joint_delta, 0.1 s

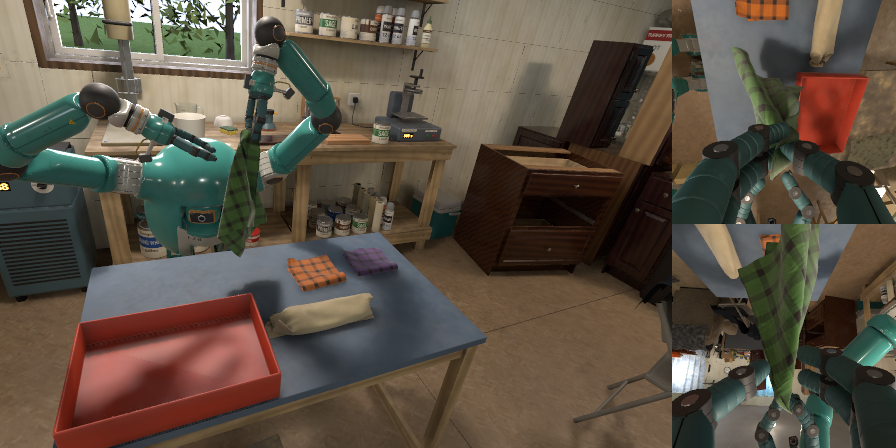R joints 138 78 -59 102 143 -62 -117, 431 -17 397, 1 87 -49, -100 -3 -8, 23, tips 0 -21 145, 12 19 146, -12 19 146. L joints 165 58 -67 75 -58 116 69, 429 94 444, 20 -20 -96, 98 2 20, 0, tips 0 5 145, 12 -3 147, -12 -3 147. Torso joints 320. Base. Camera 1330 -113 689, -79 40 -46, 40 91 11

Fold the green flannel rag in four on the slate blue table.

R473530520507520490478507t500497500i500504500m500504500 Lt500478487i500520489m500520489 B500500500
